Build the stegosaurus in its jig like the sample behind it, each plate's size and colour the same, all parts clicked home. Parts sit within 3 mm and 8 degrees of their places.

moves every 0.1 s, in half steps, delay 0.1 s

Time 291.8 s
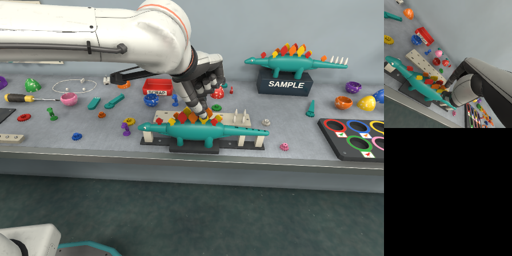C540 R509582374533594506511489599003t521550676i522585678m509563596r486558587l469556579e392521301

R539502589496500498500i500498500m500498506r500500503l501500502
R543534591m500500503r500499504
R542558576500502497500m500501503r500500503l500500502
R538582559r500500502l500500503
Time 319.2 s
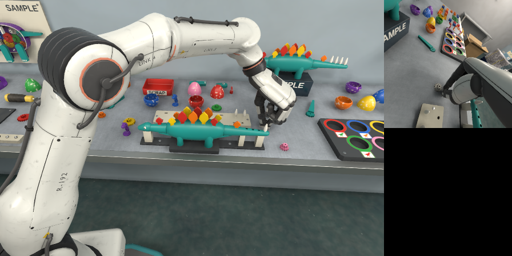C540 R563614395496600501594504467000t521556676i524574678m509562597r486559586l470557578e461534327

hold
hold
R500498497t501508498i502493498
R505500496t501512496i502488496m500500497r500501497l500501498
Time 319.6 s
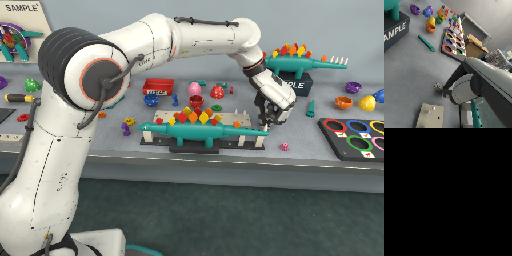C540 R563615395496600501594504467000t521557676i524574678m509562597r486559586l470557578e461535327

R512502496t501512496m500500496r500501496l500501497
R515502493m500500496l501501497
R518502491i502488496m500501496r500501497l500501497
R518502491r499501497l500501497
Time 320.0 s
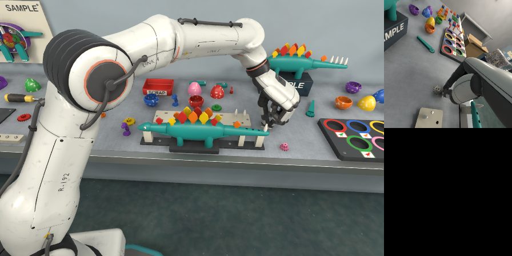C540 R566615394496600501594504467000t521557676i524573678m509563592r486560582l469559574e463536327

R517504492500498500500t501513497m500501498r499501497
R517504492500494500500
R515504493500488500500i501488495m500501499r500501499
R515504493500480500500
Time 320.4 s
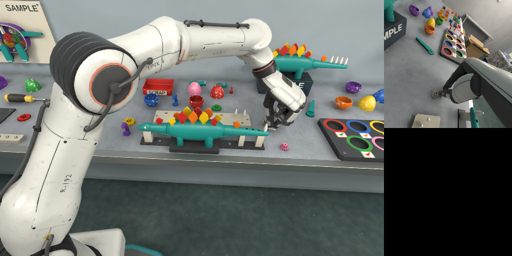C540 R570615393495600500596505471000t521557677i525573678m509564590r485560579l469559572e464536327

R512502496500472500500t502512496r500501500
R510500497502466499500t502512496
R508500497502462499500
R506500498502462499500
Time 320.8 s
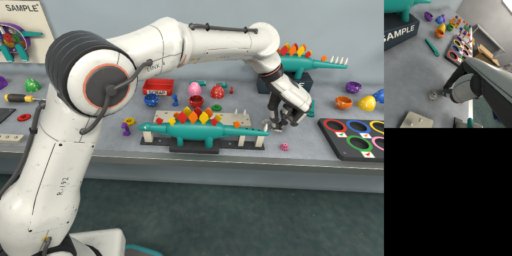C540 R572615392495600499600505495000t521558677i524573678m509564589r486561580l469559572e464534323

R504500499502462499500
R502502499502460499500
R499502498502460499500t502507498i502489497m500499501
R499500498503462500500t501502499i501494499m500499502r500499501l501499501
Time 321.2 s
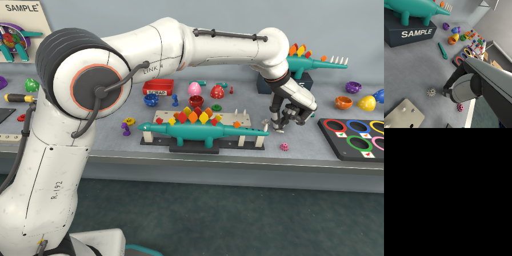C540 R573615392495600498597505525000t521558677i524574678m509564589r486561580l469559572e463532319

R499502498503462500500m500499504r500499503l501499503
R500502497503462500500t501502499i500499499m500499505r500498505l501498504
R499500498502462499500i500498499m500499505r500499505l501499504
R499502498500462500500r500499503
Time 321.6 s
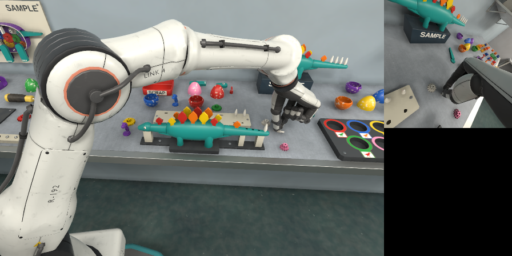C540 R573616392496600497586505551000t521556676i524574678m509562595r486559585l469557577e464532317

R497500500501462502500t500503499
R499500498503462500500
R499500498503462500500
R500500500501460502500
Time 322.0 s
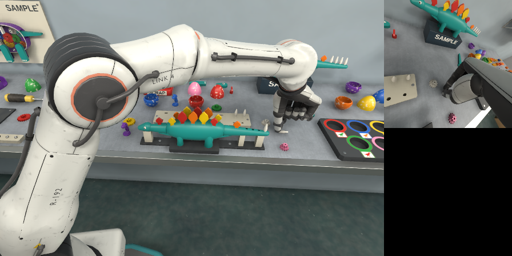C540 R573616392497600496567505574000t520556676i524574678m509562596r486559586l469557578e468534316

R498502501501462502500
R497502500501462502500i501497499
R497502500501462502500
R497502500501462502500
